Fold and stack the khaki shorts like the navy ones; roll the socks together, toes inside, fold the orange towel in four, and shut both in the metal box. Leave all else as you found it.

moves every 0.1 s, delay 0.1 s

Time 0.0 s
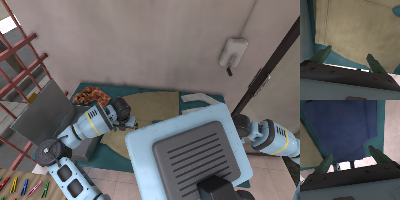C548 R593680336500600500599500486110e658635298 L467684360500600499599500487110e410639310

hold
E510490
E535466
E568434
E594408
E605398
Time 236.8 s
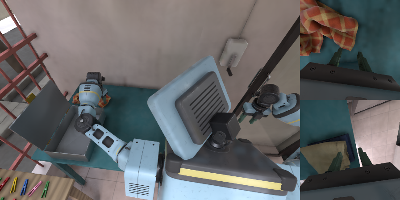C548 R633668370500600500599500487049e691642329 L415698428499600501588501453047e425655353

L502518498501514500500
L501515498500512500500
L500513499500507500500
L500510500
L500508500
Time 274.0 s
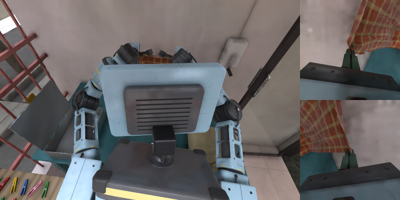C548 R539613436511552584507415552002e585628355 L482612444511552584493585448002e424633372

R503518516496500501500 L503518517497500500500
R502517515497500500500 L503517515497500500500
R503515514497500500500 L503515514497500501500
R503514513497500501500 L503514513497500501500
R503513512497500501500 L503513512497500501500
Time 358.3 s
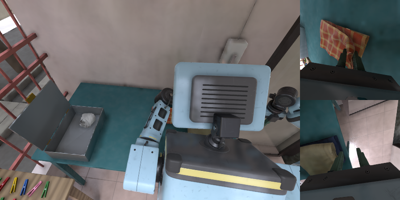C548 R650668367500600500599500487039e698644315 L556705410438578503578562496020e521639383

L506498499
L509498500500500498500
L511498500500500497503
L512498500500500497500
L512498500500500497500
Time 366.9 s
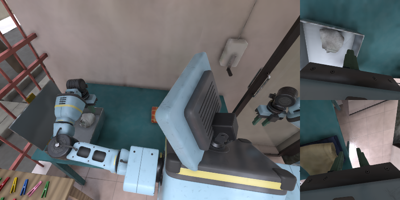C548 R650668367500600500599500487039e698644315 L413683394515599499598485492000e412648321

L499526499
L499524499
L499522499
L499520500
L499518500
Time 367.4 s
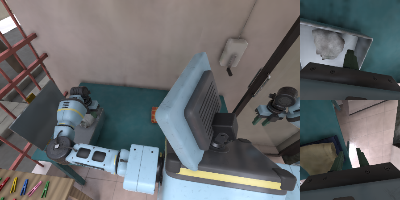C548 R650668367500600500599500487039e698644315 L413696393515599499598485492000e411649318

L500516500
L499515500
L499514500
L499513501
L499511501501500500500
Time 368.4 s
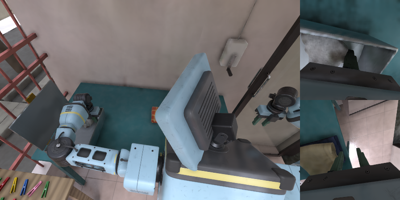C548 R650668367500600500599500487039e698644315 L412708393513599499599487492000e411651317

L496500509503500501500
L495501511503500501500
L494500511503500501500
L495500512503500502500
L495500512503500502500
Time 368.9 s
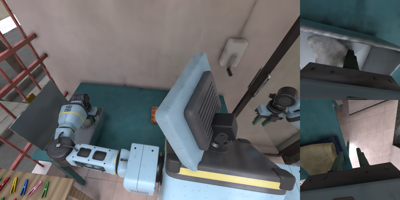C548 R650668367500600500599500487039e698644315 L406708393507600499599493492000e411651317

L495500511503500501500
L494500512503500501500
L494500513503500501500
L495500513504500501500
L494500512504500502500
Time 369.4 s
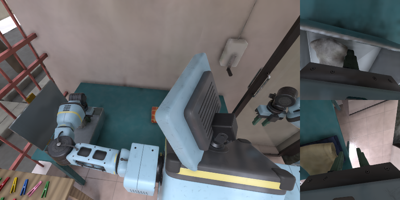C548 R650668367500600500599500487039e698644315 L398708394501600500600499492000e411651318

L495500511503500502500
L496500508502500501500
L498500505
L499499500
L501497496
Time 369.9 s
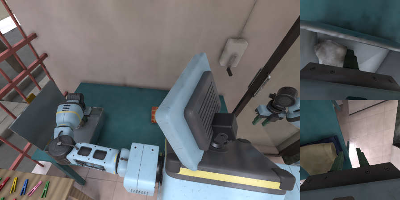C548 R650668367500600500599500487039e698644315 L394708394497600500600503492000e411650319

L502495494
L503494492
L503492493
L503488494
L502483495
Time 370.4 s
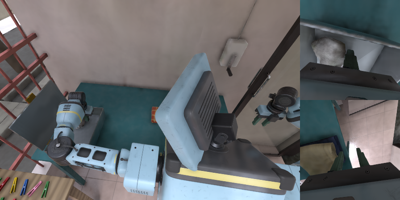C548 R650668367500600500599500487039e698644315 L397705394497600500600503492000e411650318

L502479495
L502474495499500499500
L502471496498500499500
L502467496
L502467497499500500500
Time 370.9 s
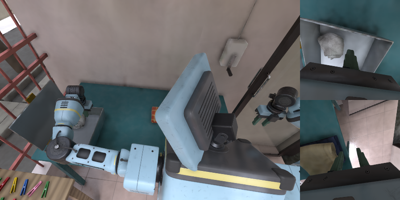C548 R650668367500600500599500487039e698644315 L400691393499600500600501492000e411649318

L501479498499500500500
hold
hold
hold
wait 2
L504497494
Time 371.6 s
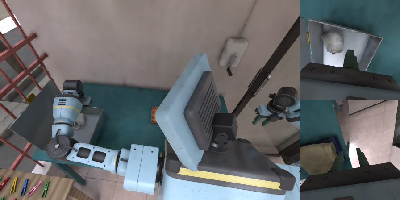C548 R650668367500600500599500487039e698644315 L401684393500600500600500492000e412648320

L507494487500500500510
L508491484500500500506
L508491483
L510491482500500500503
L510492482500500500506
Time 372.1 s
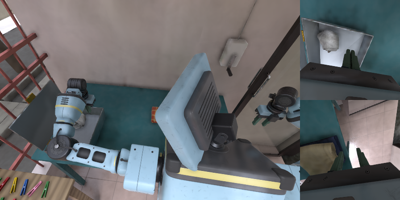C548 R650668367500600500599500487039e698644315 L408681393499600500600501492002e412648320

L511494480
L512496478499500500504
L514499476
L516500474500499500504
L518500471
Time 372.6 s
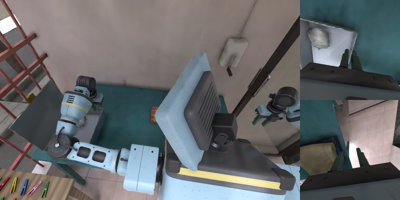C548 R650668367500600500599500487039e698644315 L421678393500600500600500492010e412648322

L519500469500500500504
L521501467500500500500
L523501465500500500504
L525501463
L526501461500499500505
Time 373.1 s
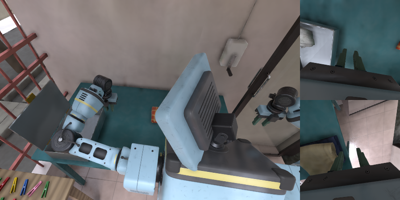C548 R650668367500600500599500487039e698644315 L442678395499600500600501493022e414647328

Re501500500 L527501460e527493504
L528501459500500500505
L529501458500500500500
L530502457500500500505
L531501456
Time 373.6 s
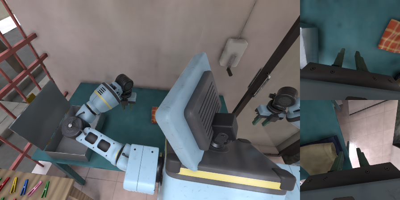C548 R650668367500600500599500487039e698644315 L469679397498600500600502494032e420644343

L531502456500499500504e545492495
L530503456e545491492
L530502456500500500505
L530502458500500500500
L530502458500500500505
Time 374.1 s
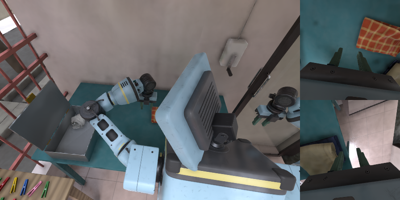C548 R650668367500600500599500487039e698644315 L498680401497600500600503494046e435641364

L528503460
L527503461500499499504e538495480
L525504464e535493478
L525505465501500500503
L525509464
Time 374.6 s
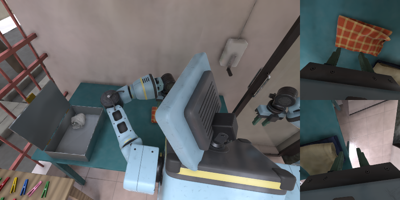C548 R650668367500600500599500487039e698644315 L524681404496600500600504496055e455639378

L525514464501499500500
L524519465501499501500
L524522466501500501504
L521524469501500500500e525508472
L518524474e520506475
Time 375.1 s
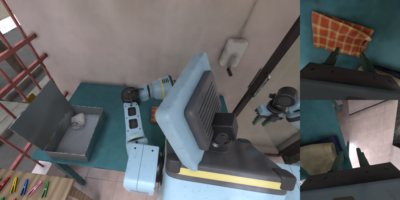C548 R650668367500600500599500487039e698644315 L548690406494600499600506496062e478642387

L513521481501499500500e514509481
L509519487e510510486
L505517493
L502513497500500499503
L500511499
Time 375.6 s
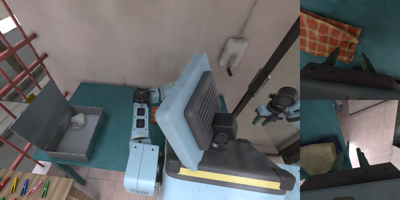C548 R650668367500600500599500487039e698644315 L560701408492600500600508497062e490646389

L500510500500500500500
L500509500
L500508500
L500508500
L501508500
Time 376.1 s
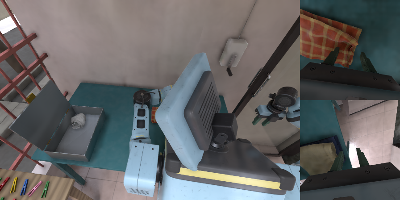C548 R650668367500600500599500487039e698644315 L560707407492600500600508497065e490649389

L500508500
L500506500
L500504500
hold
hold
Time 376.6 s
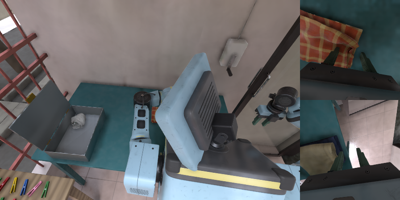C548 R650668367500600500599500487039e698644315 L560710408492600500600508497065e490651389

L499501501500500500493
L499502502500500500486
L498501504
L498501505501500501493
L498501504502500501500
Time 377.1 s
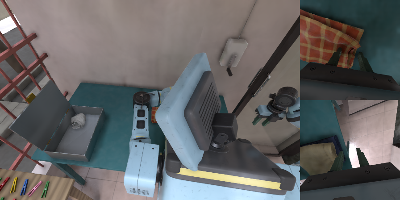C548 R650668367500600500599500487039e698644315 L559710408492600500600508497046e489652389

L498501503502500501493
L498501504502500501500
L498501505502500501490
L498501505502500501490
L498501504502500501495
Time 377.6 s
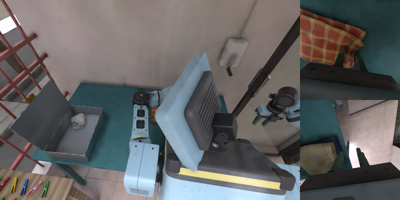C548 R650668367500600500599500487039e698644315 L557710408489599500599511498029e489651389

L498501504503500501500
L498501503503500501492
L498501503503500502500
L498501503504501502493
L499501503505500502500
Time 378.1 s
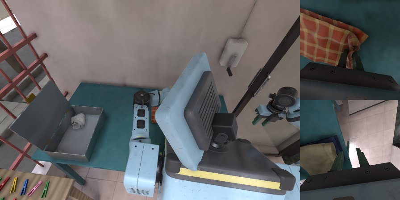C548 R650668367500600500599500487039e698644315 L555710408484599500599516498014e489651389

L499501503504500502500
hold
L500501501501500501494
hold
hold
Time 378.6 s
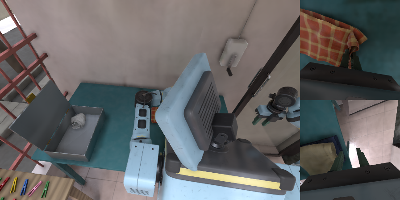C548 R650668367500600500599500487039e698644315 L554710408478598500597522497009e492650389

hold
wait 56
L498494503499500499500
L497488507497500498500e493491512
L496484508497500498500
L496484508497500499500
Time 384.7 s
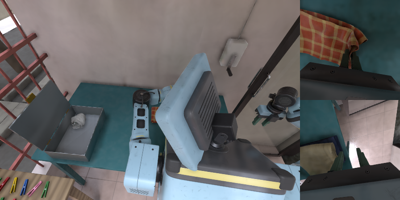C548 R650668367500600500599500487039e698644315 L552707408481598501598519497009e489648389

L496484508497500499500
L496484508498500499500
L496484508498500499500
L496485508497500499500
L496485509497500499500
